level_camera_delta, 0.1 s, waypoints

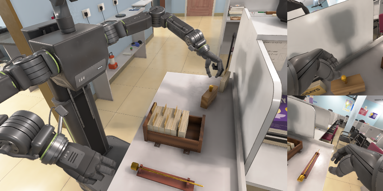R -126 386 244, 30 91 30, 85 -11 -52, 16, tips 13 25 104, 20 54 105, 5 54 105, -8 34 56, -18 33 50. L 294 441 720, -3 92 -40, -88 16 44, 16, tips 13 -26 104, 20 -54 105, 5 -54 105, -8 -34 56, -18 -33 50. Base. Camera 598, -5 59 80, 100 8 0

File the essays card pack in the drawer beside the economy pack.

R500500499500500500501t500500500i500500500m500500500l500500500 L561503573500500499501t500500500i499500500m500499500r500500499l500499500 B500500500
